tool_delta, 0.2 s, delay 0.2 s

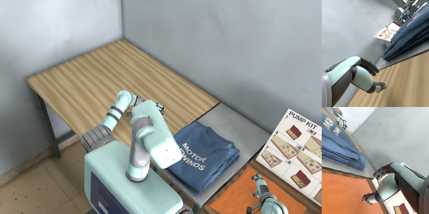R 453 1090 659, 2 87 48, 5 -48 87, 55, tips 13 6 105, 18 74 106, 4 74 106. L 39 1112 1095, 53 85 -1, -85 53 2, 30, tips 13 -18 105, 18 -60 105, 4 -61 105. Base. Camera 1174, 3 69 72, 100 -5 0

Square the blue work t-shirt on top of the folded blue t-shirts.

R514518491506497508526t500483499i500515499m500516500 L500500500t500500500m500500500 B500500500
